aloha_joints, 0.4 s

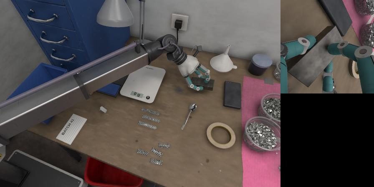R joints -54 262 237 -43 -63 124, 795 757 70, 76 0 -65, 33 -87 38, 31, tips 0 -29 147, 6 6 141, -27 17 147. Torso joints 501. Camera 756 179 727, -26 52 -81, 93 37 -6
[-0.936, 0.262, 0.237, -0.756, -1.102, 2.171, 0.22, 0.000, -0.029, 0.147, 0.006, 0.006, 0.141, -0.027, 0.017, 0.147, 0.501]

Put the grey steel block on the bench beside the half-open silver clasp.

[-0.937, 0.255, 0.229, -0.757, -1.103, 2.173, 0.11, -0.001, -0.001, 0.133, 0.007, 0.007, 0.142, 0.002, -0.014, 0.124, 0.502]
